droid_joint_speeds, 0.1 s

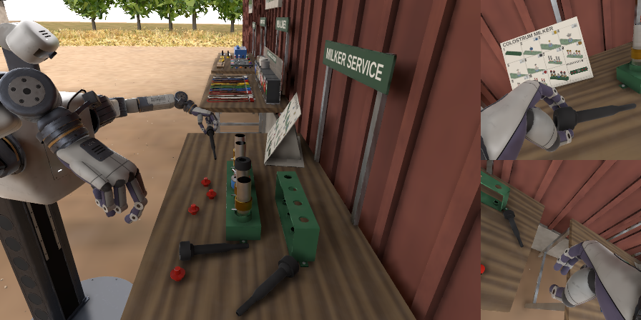R joints 127 68 -97 113 -93 84 -135, 503 -305 335, -1 -1 -100, 100 0 -1, 24, tips 15 27 124, 24 66 125, 6 67 125, -10 40 66, -21 39 59. L joints 116 122 -109 79 124 -52 -35, 329 708 116, 38 -28 -88, -91 -30 -30, 33, tips 14 -20 124, 24 -68 125, 7 -67 124, -10 -42 56, -22 -42 51. Torso joints 590. Base. Camera 797 -680 641, -20 88 -43, 97 22 1

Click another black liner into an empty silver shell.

[0.00, 0.00, 0.00, 0.00, 0.00, 0.00, 0.00, 0.75, 0.000, 0.000, 0.000, 0.000, 0.000, 0.000, 0.000, 0.000, 0.000, 0.000, 0.000, 0.000, 0.000, 0.000, 0.000, -0.51, 0.00, 0.57, 0.67, -0.80, 0.22, 0.19, 0.83, 0.000, 0.000, 0.000, 0.000, 0.000, 0.000, 0.000, 0.000, 0.000, 0.000, 0.000, 0.000, 0.000, 0.000, 0.000, 0.000, 0.000, 0.000, 0.00]
